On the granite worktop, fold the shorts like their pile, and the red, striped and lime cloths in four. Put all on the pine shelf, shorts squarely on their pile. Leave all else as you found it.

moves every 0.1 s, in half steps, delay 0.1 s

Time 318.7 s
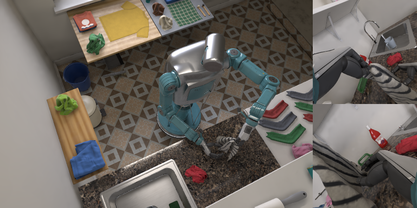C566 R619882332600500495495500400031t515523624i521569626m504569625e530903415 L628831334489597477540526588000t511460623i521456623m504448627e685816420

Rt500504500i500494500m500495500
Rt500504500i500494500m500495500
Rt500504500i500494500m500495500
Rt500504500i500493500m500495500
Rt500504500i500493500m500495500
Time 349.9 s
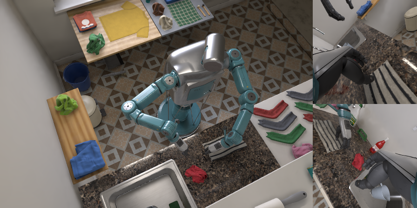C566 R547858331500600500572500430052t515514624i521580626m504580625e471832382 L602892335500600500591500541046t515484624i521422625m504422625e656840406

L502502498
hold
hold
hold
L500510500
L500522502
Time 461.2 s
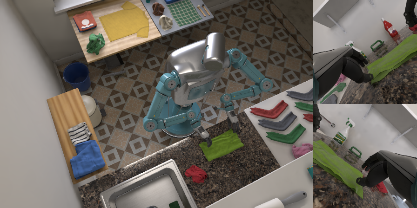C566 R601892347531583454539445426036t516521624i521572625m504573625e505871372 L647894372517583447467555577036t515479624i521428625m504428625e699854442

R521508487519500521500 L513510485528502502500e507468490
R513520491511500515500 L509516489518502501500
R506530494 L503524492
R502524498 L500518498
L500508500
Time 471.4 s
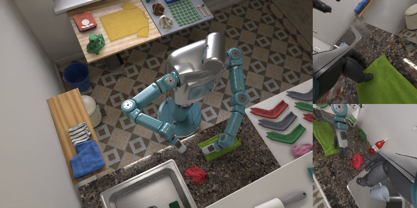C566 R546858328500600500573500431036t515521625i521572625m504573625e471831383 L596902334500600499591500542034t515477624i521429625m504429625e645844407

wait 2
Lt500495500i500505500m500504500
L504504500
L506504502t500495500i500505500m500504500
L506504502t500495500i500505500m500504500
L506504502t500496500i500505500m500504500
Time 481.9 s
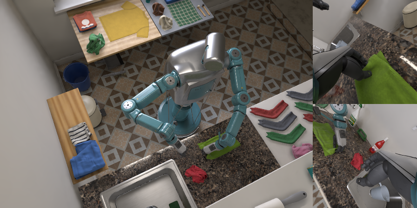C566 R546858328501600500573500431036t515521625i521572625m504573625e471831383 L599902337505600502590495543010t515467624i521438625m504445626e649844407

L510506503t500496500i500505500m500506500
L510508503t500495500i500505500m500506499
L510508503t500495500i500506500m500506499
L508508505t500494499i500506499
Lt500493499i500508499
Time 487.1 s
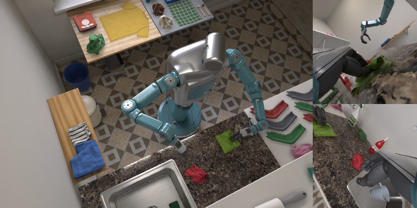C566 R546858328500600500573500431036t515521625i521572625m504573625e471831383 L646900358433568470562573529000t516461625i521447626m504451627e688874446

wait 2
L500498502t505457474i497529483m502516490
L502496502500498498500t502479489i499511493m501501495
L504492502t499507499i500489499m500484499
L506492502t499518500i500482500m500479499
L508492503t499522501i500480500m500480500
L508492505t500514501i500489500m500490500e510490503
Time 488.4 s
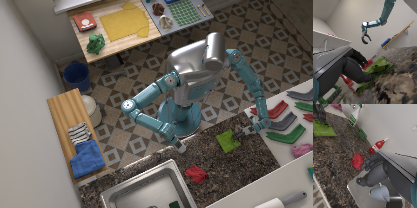C566 R546858328500600500573500431036t515521625i521572625m504573625e471831383 L651897361434569469562573529036t515479624i521427625m504428625e692872449

L523494512505500490500
L514494507
hold
hold
L500496500502500498500
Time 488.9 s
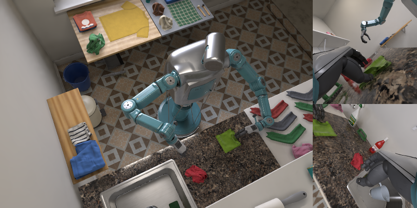C566 R546858328500600500573500431036t515521625i521572625m504573625e471831383 L655896363437572470565569531036t515479624i521428625m504428625e695870451

L498476498507502488500t500494500i500506500m500506500
L494460496512502477500t500489500i500511500m500511500
L488464493514500469500t501489498i500507499m500503499
L486480493514500469500t499500500i500501500m500501500
L481490489514500469500t499498500i500502500m500503500e512456475
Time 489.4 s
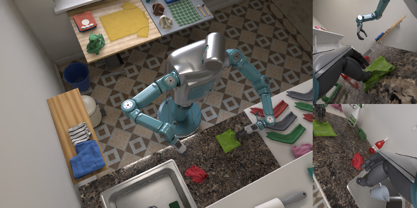C566 R546858328500600500573500431036t515521625i521572625m504573625e471831383 L654890362453585478577552536019t516469623i521436625m504434625e699862448

L475496482514500469500t499500501m500504501e504456466
L471498480514500469500t500497500m500504500
L467498478514500469500t502483495i499511497m500505498
L467500478514500469500t500499500i500501500m500501500
L465504478514500469500t501492498i500505499m500503499
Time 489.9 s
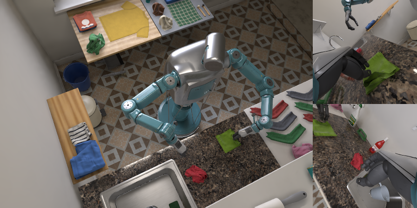C566 R546858328500600500573500431036t515521625i521572625m504573625e471831383 L648890357478597490588524541003t516460622i521444624m504441624e697852438

L465516480514500469500t499507502i501495501m500498501
L465530482514500469500i500496501
L475540486512500477500
L486542493507500486500t500503501
L496528500502500494500
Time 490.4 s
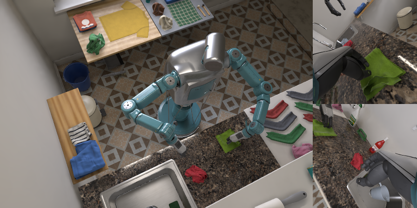C566 R546858328500600500573500431036t515521625i521572625m504573625e471831383 L642897354500600501591500542013t515466624i521439625m504439625e690847428

L500512500
R500500500
hold
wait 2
L500502500
L500504500
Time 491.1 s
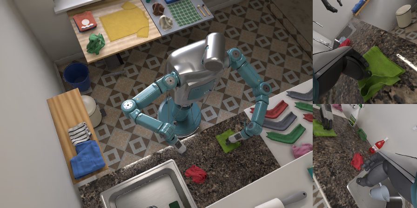C566 R546858328500600500573500431036t515521625i521572625m504573625e471831383 L641900354501600501591498542014t515468624i521439625m504439625e689848427

L500504500
L500504500
L500504500
L500506500
L500506500
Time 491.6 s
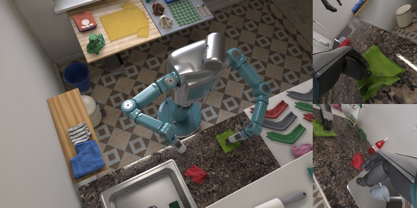C566 R546858328500600500573500431036t515521625i521572625m504573625e471831383 L642901354501600501591498542014t515468624i521439625m504439625e688849427

hold
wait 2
L500502502t500505500i500495500m500495500
L504502502t500511500i500489500m500489500
L506504502t500516500i500485500m500485500
L508504503t500518500i500483500m500483500
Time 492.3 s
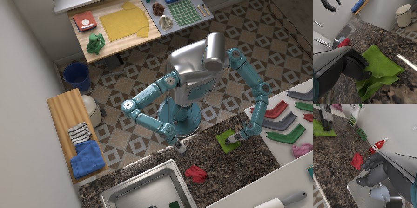C566 R546858328500600500573500431036t515521625i521572625m504573625e471831383 L642902354501600501591498542028t515475625i521432625m504431625e689850428

L506506502t500518500i500481500m500482500
L506506504t500517500i500482500m500483500
L508506505t500515499i500485499m500486500
L510506505t501513499i500490499m501491500
L508506503t501510499
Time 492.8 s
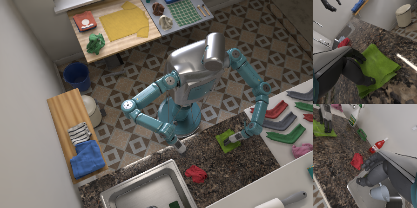C566 R546858328501600500573500431036t515521625i521572625m504573625e471831383 L644902355501600501591499542074t515496624i521407625m504409625e690850429

L506504502t501500500i501500500m500498500
L506504502t500480500i500514501m500507500
L508506505t501460496i499527500m500514499
L508506505t503450488i499535496m500520498
L508506505i500528495m500519498
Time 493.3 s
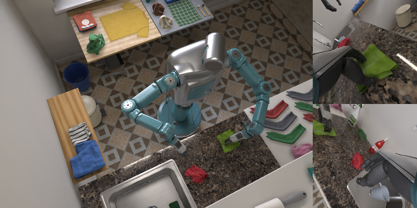C566 R546858328501600500573500431036t515521625i521572625m504573625e471831383 L645902355501600501591499542040t516474623i521422625m505417624e691850430

L508506505t501483494i500518495m500516498
L508504505t499499501i500509498m500511500
L508504505t499505504i500505500m500505501
L508506503t498509505i500501501m500501502
L508506505m500501501
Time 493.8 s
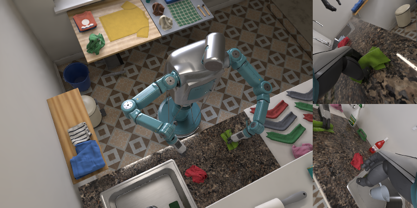C566 R546858328501600500573500431036t515521625i521572625m504573625e471831383 L647902356501600501591499542007t517459620i521437624m505435623e691850430

L508506505t499505502
L508506505t500503501i500500501
Lt500503501i500499501
Lt500503501m500500501
hold
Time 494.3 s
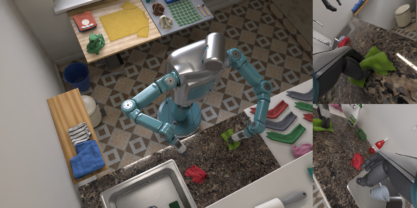C566 R546858328501600500573500431036t515521625i521572625m504573625e471831383 L648902357501600501591499542015t516466624i521437625m505436624e692850431

hold
L502486502500500496500t500502500i500498500
L498468500t500506501i500494501m500496501
L485458491502500496500t500512501i500490501m500490501
L471464484502500496500t500514500i500489500m500489500
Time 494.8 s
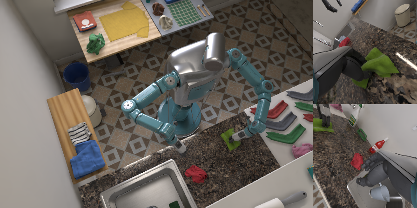C566 R546858328500600500573500431036t515521625i521572625m504573625e471831383 L647897356503600501591497542027t515473625i521431626m504431626e692848430

L461476481502500494500
L455486479
L451494479
L451498481m500499500
L451500481
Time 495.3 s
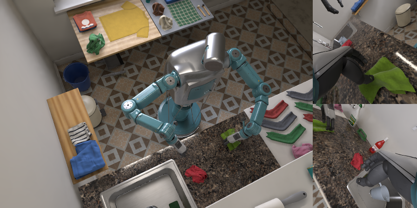C566 R546858328500600500573500431036t515521625i521572625m504573625e471831383 L636894351505600502591494542045t515483624i521424625m504424625e685845423

L455500481500500500500e468492476
L471500488
hold
L500502500
hold
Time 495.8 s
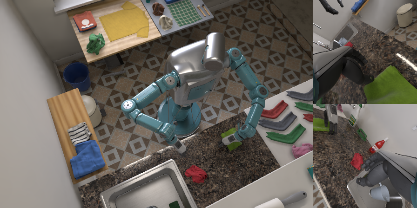C566 R546858328500600500573500431036t515521625i521572625m504573625e471831383 L629894349506600503591494542045t515483624i521424625m504423625e680844419

hold
L516504507500500498500
L529508514
L537514516502500496500
L533518514
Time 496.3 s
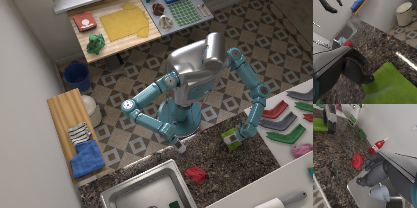C566 R546858328500600500573500431036t515521625i521572625m504573625e471831383 L633895350507600503590493542045t515483624i521424625m504423625e682845421

L525526510502500498500
L516532507
L508524503
hold
hold
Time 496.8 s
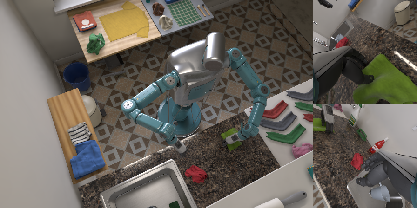C566 R546858328500600500573500431036t515521625i521572625m504573625e471831383 L638901352508600504590491542045t515483624i521424625m504423625e685848424

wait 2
L500502500
L500504500
L500506500
L500508500
L500508502
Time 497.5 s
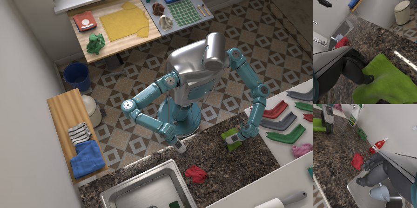C566 R546858328500600500573500431036t515521625i521572625m504573625e471831383 L638902352508600504590491542045t515483624i521424625m504423625e684848424

L500508502
L500508500
L502510500
hold
L502508500i500499501
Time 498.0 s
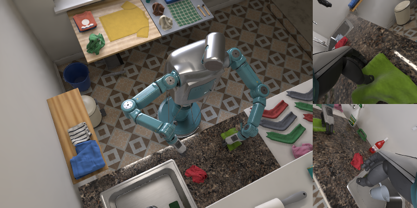C566 R546858328501600500573500431036t515521625i521572625m504573625e471831383 L638902352507600503590492542044t515483624i521424625m505424625e684849424

Lm499499500
hold
Li500498500
Li500498500
hold
L502508502t500497501i500501501m501502501
L504508502t500495500i500504500m501504500
L506508504i500504500m500505500
L510508505t500495500i500505500m500505500
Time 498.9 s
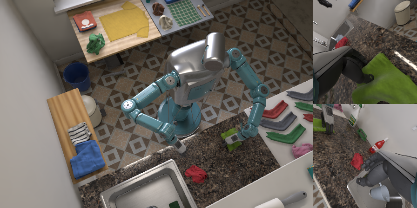C566 R546858328501600500573500431036t515521625i521572625m504573625e471831383 L638902352507600503590492542039t515479624i521425625m504427625e685849424

L510508505i500505500m500505500
L510508505t500496500i500505500m500505500
L510508505t500496500i500505500m500505500
L510508505t500496500i500505500m500505500
L510508505t500496500i500506500m500505500
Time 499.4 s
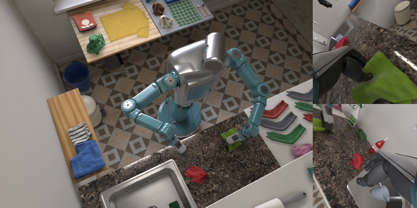C566 R546858328501600500573500431036t515521625i521572625m504573625e471831383 L640902353507600503590492542027t516474624i521430626m504434625e686849425

L510508505t500496500i500506500m500505500
L510508505t500496500i500506500m500505500
L510508505t500496500i500506500m500505500
L510508505t500496500i500507500m500505500
L510508505t499495500i500507500m500506500
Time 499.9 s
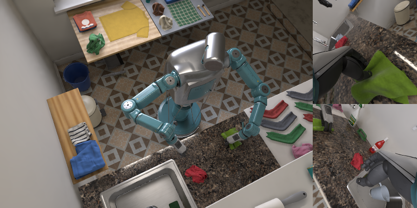C566 R546858328501600500573500431036t515521625i521572625m504573625e471831383 L641902354507600503590492542015t516469625i521437626m504441626e687849426

L510508505t499495499i500508499m500506499
L510508505t500494500i500508499m500506499
L510508505t500495500i500508500m500506500
L510508505t500495500i500507500m500506500
L510508505t500498499i500509498m500507499
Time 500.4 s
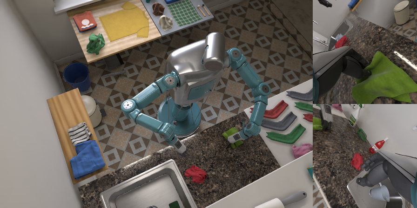C566 R546858328501600500573500431036t515521625i521572625m504573625e471831383 L642902355507600503590492542004t515466626i521446627m504448627e687849426

Lt501487496i499510496m500505497
L506508502t503467487i497520491m501511494
Lt506452474i496529483m502516490
Lt507450469i496532480m502518489
Li495532480
hold
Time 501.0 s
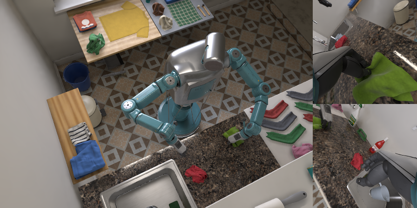C566 R546858328501600500573500431036t515521625i521572625m504573625e471831383 L643902355508600504590492542000t515463625i521449626m504449626e688849427

Li496533480
hold
Lt507450468i495534479m502519488
L496504498
L484496493
L475490488i495534479
L469490486
L467492484
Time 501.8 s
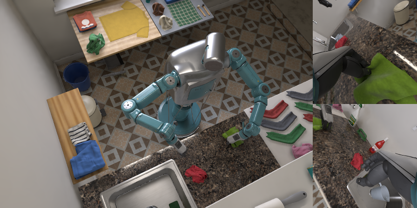C566 R546858328500600500573500431036t515521625i521572625m504573625e471831383 L640901353508600504590491542000t516463625i522449626m504449626e685848424

L467496484
L465496484
L465498484
L465498484
L467498484
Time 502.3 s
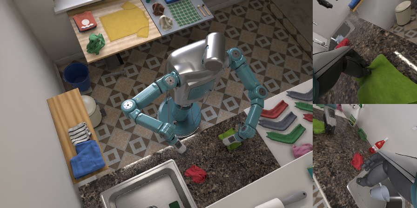C566 R546858328500600500573500431036t515521625i521572625m504573625e471831383 L631900349508600504590491542000t516463625i522449626m504449626e678848419

L473498488
hold
hold
hold
hold
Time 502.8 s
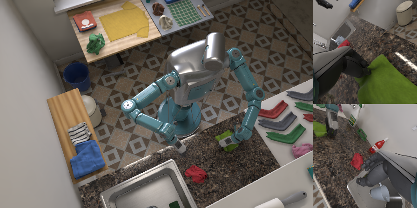C566 R546858328500600500573500432036t515521625i521572625m504573625e471831383 L627900347508600504590491542000t516463625i522449626m504449626e675848417

L494476498496500506500
L488454495493500514500
L488440493493500516500
L492440495493500514500e516480503
L496438496491498517500
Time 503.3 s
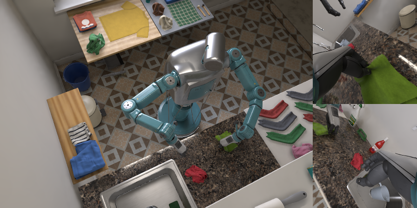C566 R546858328500600500573500431036t515521625i521572625m504573625e471831383 L624890346500600500591500542000t516463625i522449626m504449626e678845418

L498438496491498521500
L500440498490498523500
L500440498491498521500
L500440498491498519500
L500440498491498519500
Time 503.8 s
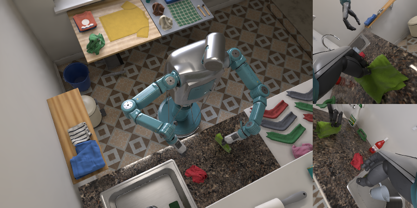C566 R546858328501600500573500431036t515521625i521572625m504573625e471831383 L623875345482598491588520543000t516463625i522449626m504450626e683844421

L502440496491498517500
L502444498493498516500
L500464498495498510500
hold
L500500500
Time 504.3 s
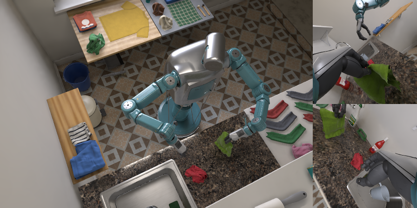C566 R546858328501600500573500431036t515521625i521572625m504573625e471831383 L623862344471594484584533543000t516463625i522449626m504450626e685844423

hold
L500500500
Le502494500
L500500500
L506496506502490498500
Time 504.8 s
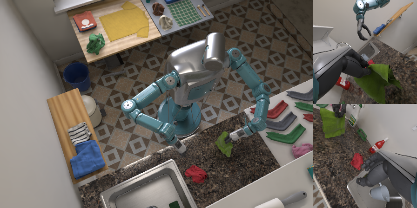C566 R546858328500600500573500431036t515521625i521572625m504573625e471831383 L623862344470594484584533543000t516463625i522449626m504450626e685843423

L511494513504476496500
L513490519506468494500
L513490523506466494500
L511490523506468494500
L511492523508468497500
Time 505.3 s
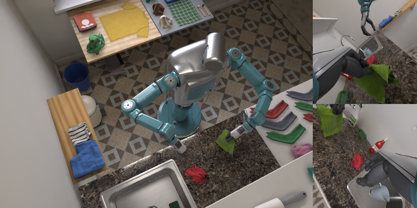C566 R546858328501600500573500432036t515521625i521572625m504573625e471831383 L626860348478596483573528562000t516463625i522449626m504450626e693839429

L509492523508466497500e521468517
L507494522508466495500
L505494522506466494500
L503496522508468495500
L501496522508466495500
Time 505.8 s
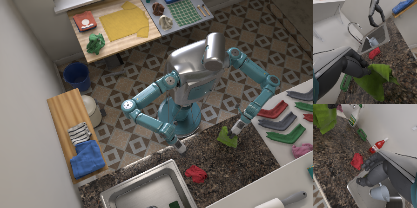C566 R546858328501600500573500431036t515521625i521572625m504573625e471831383 L628859354488598484552520583000t516463625i522449626m504450626e697832432

L497498520508466495500
L495498520508466495500
L493498520510468497500
L491498519512468499500
L491502521514468501500
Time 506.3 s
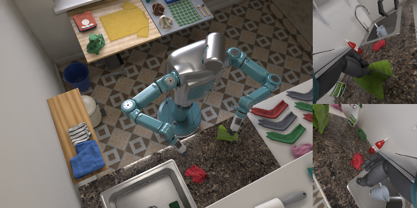C566 R546858328500600500573500431036t515521625i521572625m504573625e471831383 L628858359495599488529513595000t516463625i522449626m504450626e695828430

L491502521514468501500
L490502523514468501500
L488502525514468499500
L488502525514468499500e477480480
L488502525514468501500e477476482
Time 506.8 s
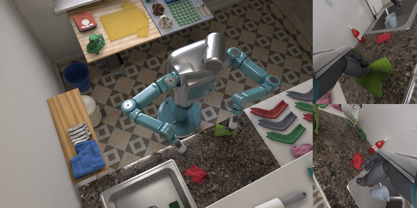C566 R546858328500600500573500431036t515521625i521572625m504573625e471831383 L625859366497600500498500600000t516463625i522449626m504450626e689824425

L488504527514468501500e477484482
L488506529514470501500e477490482
L488506529514470501500
L488506529514468501500
L486506529514468501500e475484484
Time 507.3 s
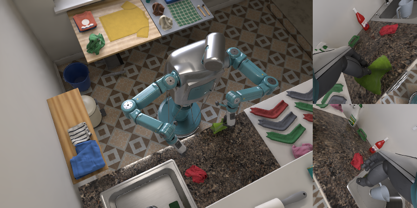C566 R546858328500600500573500431036t515521625i521572625m504573625e471831383 L622860374494599511471488595000t516463625i522449626m504450626e684821420

L491504519510478499500e485482491
L497502508
hold
L500500500
hold
